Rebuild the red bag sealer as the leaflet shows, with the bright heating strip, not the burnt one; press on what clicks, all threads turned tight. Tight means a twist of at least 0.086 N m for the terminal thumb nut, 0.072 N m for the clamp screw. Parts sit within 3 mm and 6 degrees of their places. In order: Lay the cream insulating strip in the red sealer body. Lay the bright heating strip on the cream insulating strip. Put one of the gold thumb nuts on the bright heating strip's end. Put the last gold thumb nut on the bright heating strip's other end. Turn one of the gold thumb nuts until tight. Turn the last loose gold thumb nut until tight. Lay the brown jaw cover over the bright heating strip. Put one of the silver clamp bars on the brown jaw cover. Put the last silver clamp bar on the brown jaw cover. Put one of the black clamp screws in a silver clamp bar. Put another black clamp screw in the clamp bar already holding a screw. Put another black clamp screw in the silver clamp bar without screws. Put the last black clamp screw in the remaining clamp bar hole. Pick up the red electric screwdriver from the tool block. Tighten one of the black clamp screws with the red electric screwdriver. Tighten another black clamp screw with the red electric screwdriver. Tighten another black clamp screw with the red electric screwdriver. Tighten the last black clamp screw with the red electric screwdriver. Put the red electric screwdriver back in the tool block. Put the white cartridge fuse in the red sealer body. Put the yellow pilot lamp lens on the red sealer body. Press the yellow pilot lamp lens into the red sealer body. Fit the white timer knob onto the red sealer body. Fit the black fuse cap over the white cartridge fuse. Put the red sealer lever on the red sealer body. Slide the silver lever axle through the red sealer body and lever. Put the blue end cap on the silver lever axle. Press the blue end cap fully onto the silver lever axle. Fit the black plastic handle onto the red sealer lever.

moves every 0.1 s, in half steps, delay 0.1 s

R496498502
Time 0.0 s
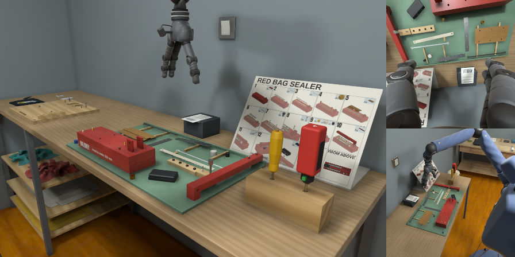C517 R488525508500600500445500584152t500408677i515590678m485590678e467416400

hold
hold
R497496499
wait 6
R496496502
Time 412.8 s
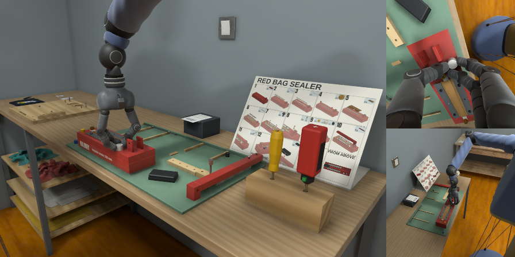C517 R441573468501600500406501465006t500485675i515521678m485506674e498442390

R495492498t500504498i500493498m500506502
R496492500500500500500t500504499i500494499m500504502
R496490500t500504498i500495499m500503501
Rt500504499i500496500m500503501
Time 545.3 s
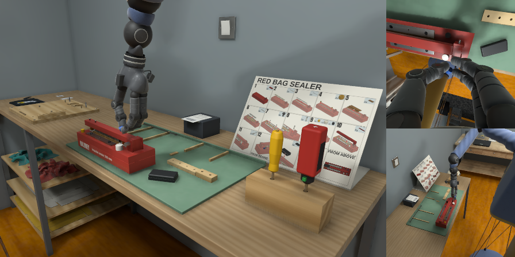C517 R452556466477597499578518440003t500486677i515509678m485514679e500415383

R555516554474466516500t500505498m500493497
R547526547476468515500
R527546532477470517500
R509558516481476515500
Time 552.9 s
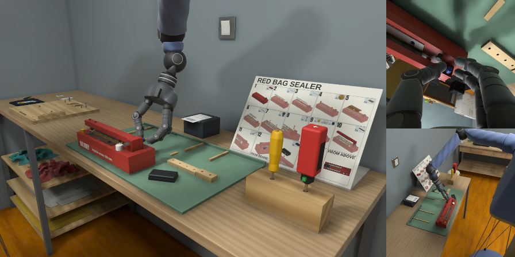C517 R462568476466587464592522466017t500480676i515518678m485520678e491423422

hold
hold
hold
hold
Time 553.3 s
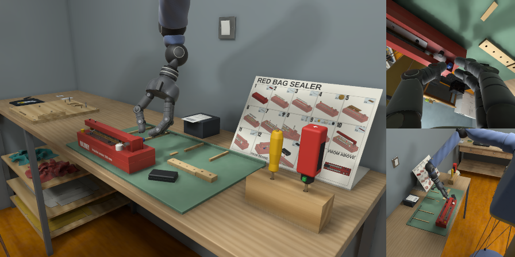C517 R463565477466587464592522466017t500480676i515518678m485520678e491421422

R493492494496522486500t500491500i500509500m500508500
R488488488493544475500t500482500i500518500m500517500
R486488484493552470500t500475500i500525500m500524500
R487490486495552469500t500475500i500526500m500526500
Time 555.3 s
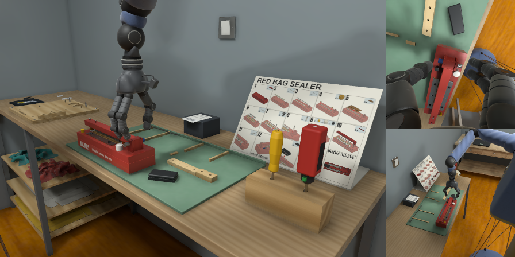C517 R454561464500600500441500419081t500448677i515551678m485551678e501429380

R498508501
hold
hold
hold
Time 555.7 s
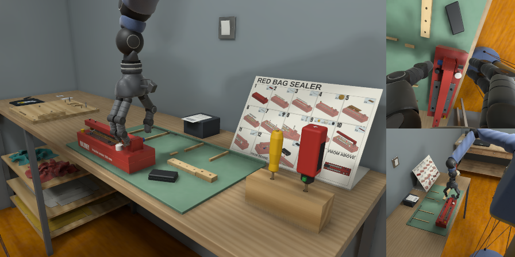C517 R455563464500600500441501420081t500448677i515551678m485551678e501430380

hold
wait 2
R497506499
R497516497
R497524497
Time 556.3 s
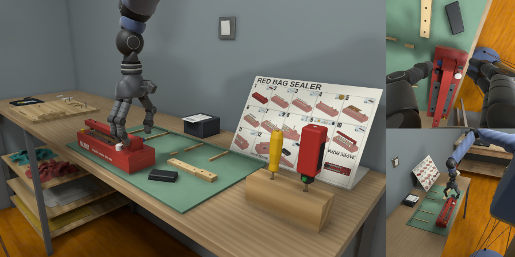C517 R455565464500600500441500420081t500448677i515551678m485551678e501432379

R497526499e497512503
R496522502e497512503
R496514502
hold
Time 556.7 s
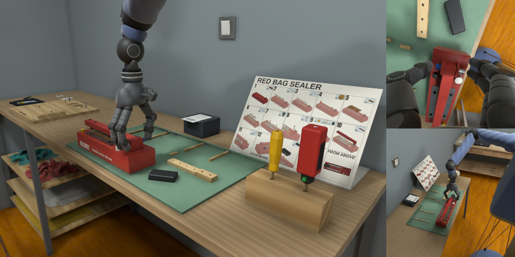C517 R455570464500600500441500420081t500448677i515551678m485551678e500434381

hold
hold
Rt500504500i500496500m500496500
Rt500512500i500488500m500488500
Rt500512500i500488500
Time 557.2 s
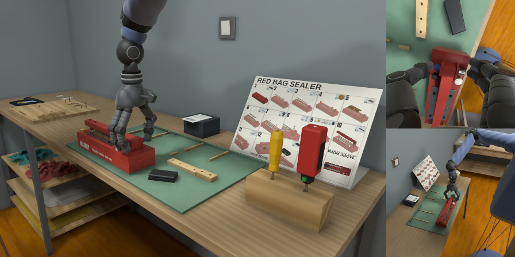C517 R455570464500600500441501420078t500449677i515549678m485550678e500434380

Rt500501500i500499500m500499500
Rt500506499i500497500m500497499
Rt500518496i500490498m500488497
Rt500530492i500480495m500478495
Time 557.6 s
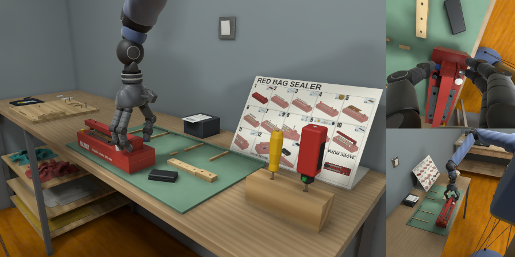C517 R455570464501600500441501420065t500455677i515542678m485544678e500434380

Rt500531491i500481495m500478495
Rt500533490i500484496m500473494
Rt500528493i500493500m500474495
Rt500519496i500499501m500482498
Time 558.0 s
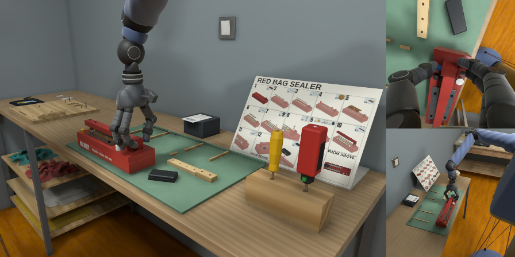C517 R455570465501600500441501420049t500459676i515519673m485544678e500434380

Rt500506499i500503501m500494500
Rt500499500i500505500m500501500
Rt500498500i500506500m500502500
Rt500498500i500506500m500504500
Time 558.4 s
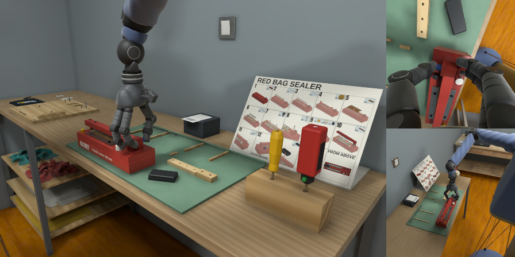C517 R455570464501600500441501420055t500456676i515523674m485544678e500434380

Rt500498499i500506500m500505499
Rt500492500i500520503m500509500
Rt500491500i500520503m500505500
Ri500518503m500502500
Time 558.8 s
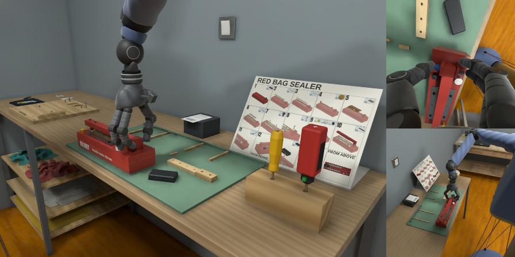C517 R455570464500600500441501420071t500450676i515536676m485551678e500434380

Rt500499500m500499500
Rt500502500i500505501
hold
hold
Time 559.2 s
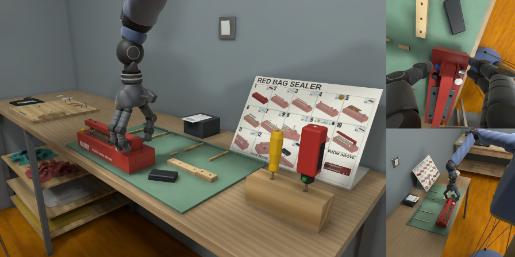C517 R455570464500600500441501420080t500447676i515550678m485551678e500434380

hold
R498490501i500501500
R498480501
R496464502
R496454502
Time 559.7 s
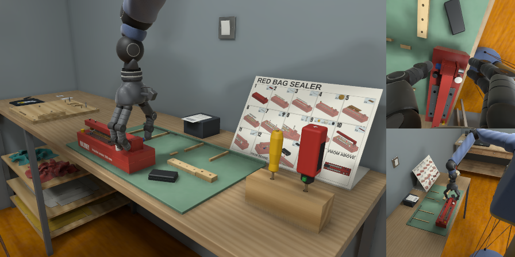C517 R455565464501600501441501420080t500447676i515550678m485551678e500432380

R497466499
R497486499
hold
hold
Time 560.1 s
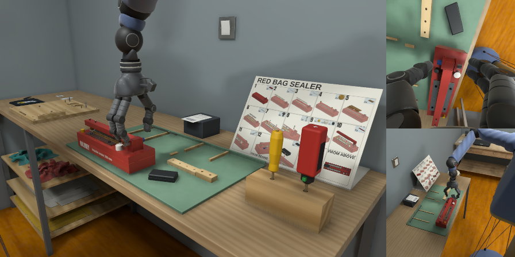C517 R455562464501600500441501420080t500447676i515550678m485551678e501430379

hold
hold
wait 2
R512506488500492500500t500509500i500492500m500491500
R530514473500486500500t500512500i500488500m500488500
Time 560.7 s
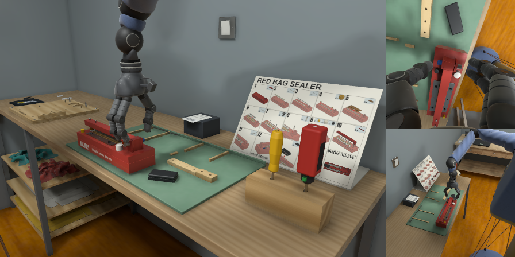C517 R455562464500600500441501419080t500448676i515550678m485551678e501430378

R544522461500480500500t500512500i500488500m500488500e500500452
R550526455500474500500t500504500i500497500m500497500
R557528450500472500500t500514497i500490498m500490498
R556530449500472500500t500503500i500498500m500498500
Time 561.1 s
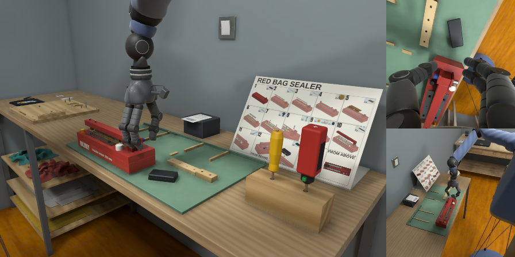C517 R465568455500600500456500410058t500459676i515540678m485540678e501430366

R550532455500474500500t500512498i500490499m500490499
R541532464499478498500t500496502i500502501m500502501
R523530479499486498500t500496501e498510486
R508528490e498514496
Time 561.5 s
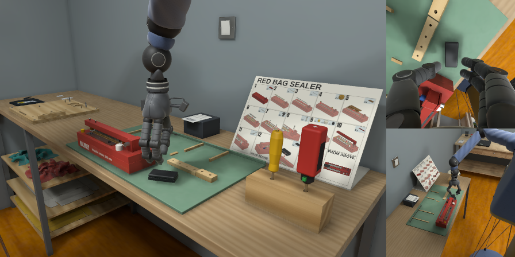C517 R476575446500600499473500404045t500466676i515534677m485534678e500432359

R500516500e499512498
Re499506498
hold
hold
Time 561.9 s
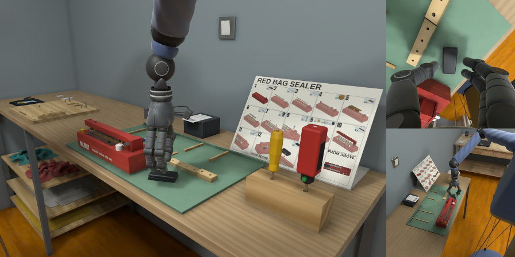C517 R477579446500600499474499403052t500462676i515537678m485537678e500433359

R497498499500498500500
hold
hold
hold
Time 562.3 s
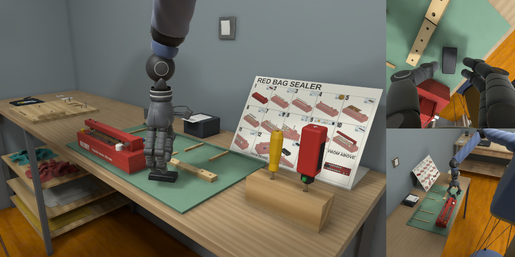C517 R477579445500600499475499403052t500462676i515537678m485537678e500433359

R497508503
R495520504502500499500
R495530502
R498532501
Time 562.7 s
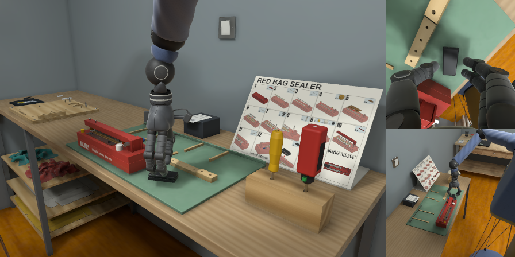C517 R477584446500600500475500403052t500462676i515537678m485537678e500436360

R498528501500500500500
R498516501
R496506500
hold
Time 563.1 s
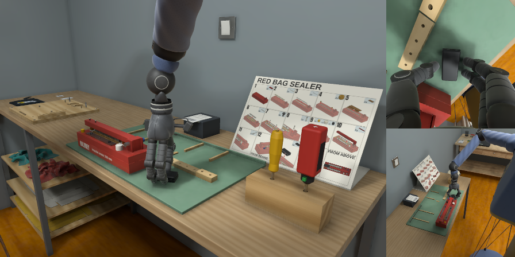C517 R477588446500600500475500403052t500462676i515537678m485537678e500439361

hold
Rt500504500i500496500m500496500
R498498501i500495500m500495500
Rt500504500
Rt500504500i500495500m500495500
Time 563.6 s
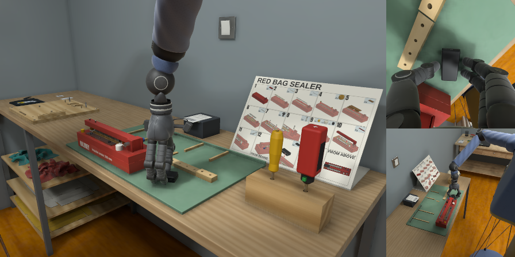C517 R477588446500600500475500403046t500465676i515533678m485534678e500439361

Rt500504500i500495500m500495500
Rt500504500m500495500
Rt500504500i500495500m500495500
Rt500501500i500499500m500499500
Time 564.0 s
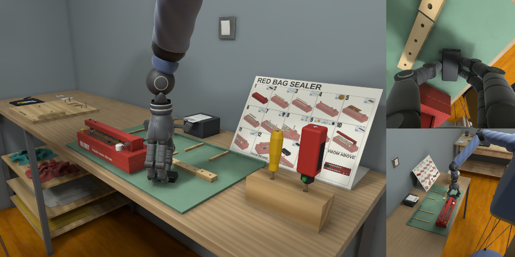C517 R477588446500600500475500403037t500469677i515529678m485528678e500439361

Rt500511497i500492498m500492498
Rt500523492i500483495m500483495
Rt500531487i500477491m500477491
Rt500529488i500477492
Rt500530487i500475491m500475491
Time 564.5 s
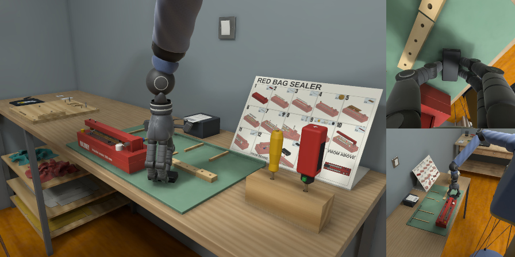C517 R477588446500600500475500403033t500471676i515528678m485527678e500439361

Rt500529488
Rm500476492
R498496501
R498488501
R498482501
R498478501
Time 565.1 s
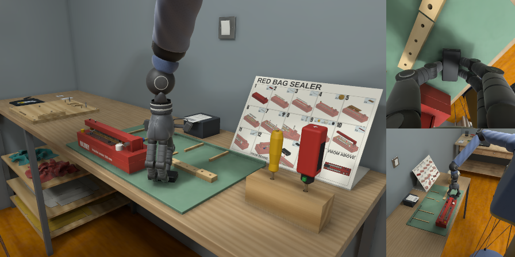C517 R477587446500600500475500403033t500471676i515527678m485527678e500438360

R497474499
R498458501e503472492
R496440502
R494420505500502500500
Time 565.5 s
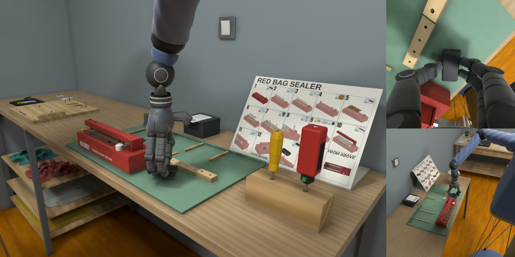C517 R477580446500600500475500403033t500471676i515527678m485527678e500432358

R489408509498504501500
R469414529498508501500e504458518
R448430550498512501500e504470549
R432454568498514501500e505484574
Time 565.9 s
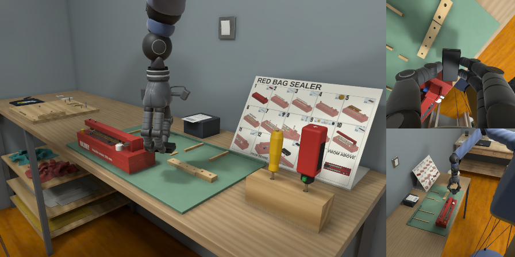C517 R473562450500600501470501405033t500471676i515527678m485527678e501423362

R424478574498516501500e502500591
R420490576500516500500
R419490578500516500500
R419492574498514501500
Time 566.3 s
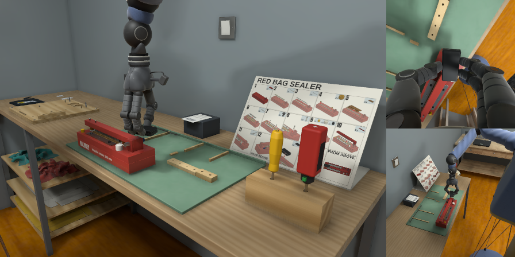C517 R456557466500600500459500409033t500471676i515527678m485527678e501425383

R418492576500514500500e484512606
R418492576500514500500
R418492576500514500500
R420490576500516500500
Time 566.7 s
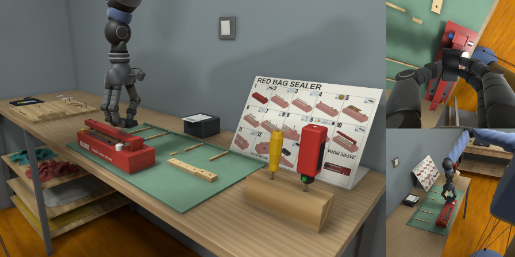C517 R439556482500600500449500414033t500471676i515527678m485527678e496428407

R419492574500516500500
R418492576502514499500e463514598
R420494576502514499500e459508598
R420492576500514500500e455488599
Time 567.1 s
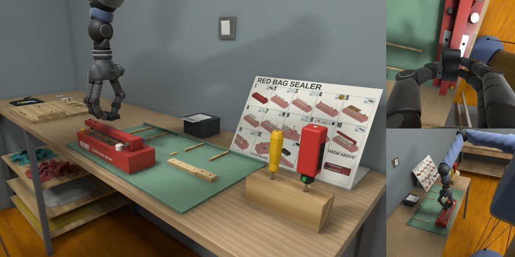C517 R422555499500600500440500420033t500471676i515527678m485527678e488430429

R422492575500514500500e448476603
R428496570502514499500e450484588
R436504557502512499500
R459516536500508500500
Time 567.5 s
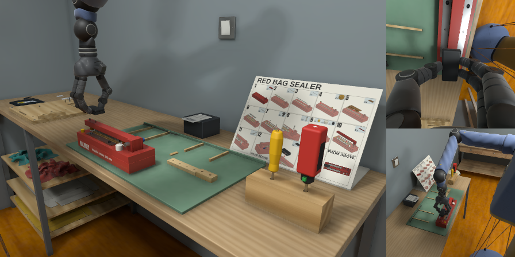C517 R405555514501600500431500427033t500471676i515527678m485527678e476427449

R478524519501504502500
R492518506
hold
hold
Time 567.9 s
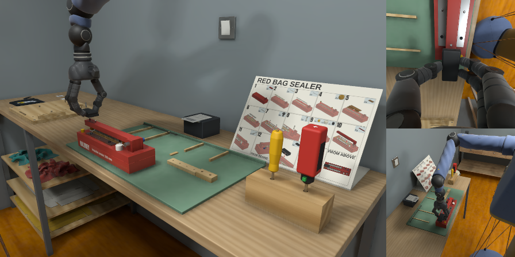C517 R401559518500600500429500429033t500471676i515527678m485527678e474431452

hold
R496498502
hold
hold
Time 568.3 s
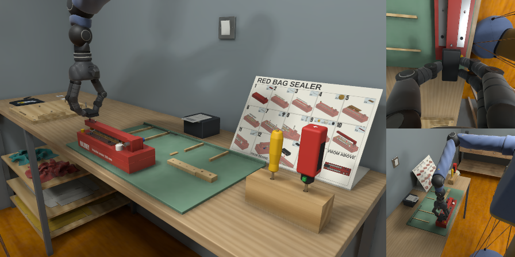C517 R401559518500600500429500429033t500471676i515527678m485527678e475431451

hold
hold
R506500493499502498500
R513504485497502499500
R516504482
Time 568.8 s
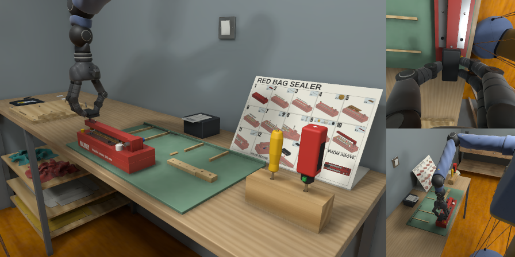C517 R403559516500600499429500430033t500471676i515527678m485527678e475431450

R516504482497500499500
R508504490
R501504497
hold
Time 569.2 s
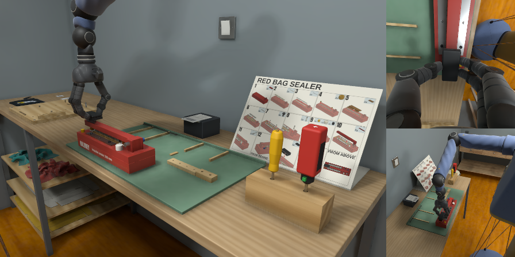C517 R406561514500600498429499430033t500471676i515527678m485527678e477432448

hold
hold
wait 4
R496500502
R496502502
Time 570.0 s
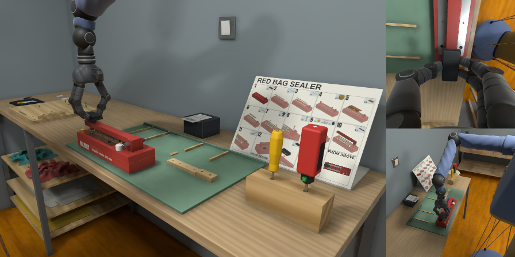C517 R406561514501600498429499430033t500471676i515527678m485527678e477432448

R496504500498500501500
R496504500
R498504501500500500500
R498504501
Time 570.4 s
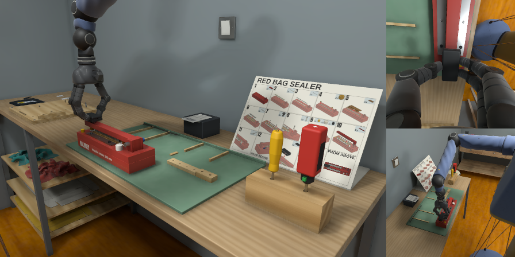C517 R405562514500600497429498430033t500471676i515527678m485527678e476433449

R497504499
R497504499
hold
hold
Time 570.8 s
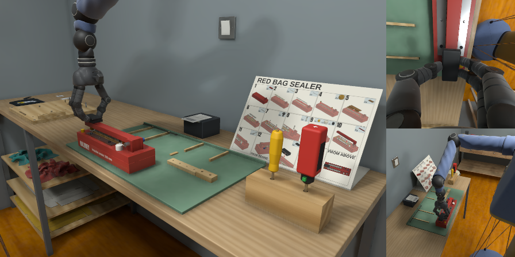C517 R406563514500600498429498430033t500471676i515527678m485527678e476434448

hold
R496502502
R496504502
R497506499
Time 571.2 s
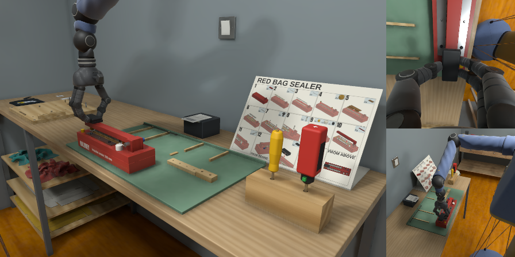C517 R406564514500600498429498430033t500472676i515527678m485527678e476434448

R497510499
R497512499
R497516499
R497518499
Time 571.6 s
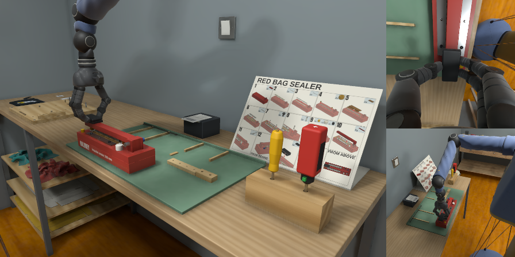C517 R406564514500600498429499430033t500472676i515528678m485527678e476434448

R497520499
hold
hold
hold
R497506499
